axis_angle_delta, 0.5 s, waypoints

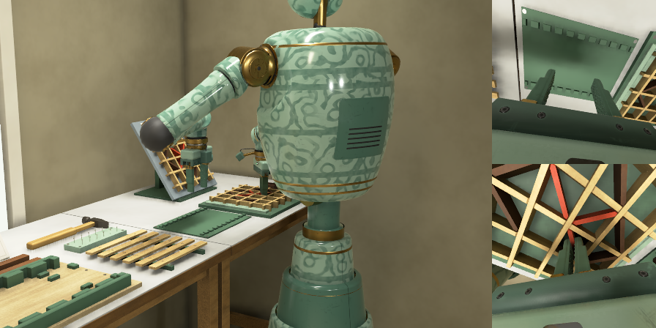R 363 -22 31, 0 0 -100, 96 -29 0, 5. L 272 286 113, 0 0 -100, 47 -88 0, 60. Base. Camera -1448 1177 569, 83 -52 -20, -53 -85 0

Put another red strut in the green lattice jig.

right position: 0.0 -0.1 0.0; rotation: 0.71 -0.62 -0.34 0.1; gripper: 2.0
left rotation: -0.47 0.85 -0.24 0.1
base: 0.0 0.0 0.0
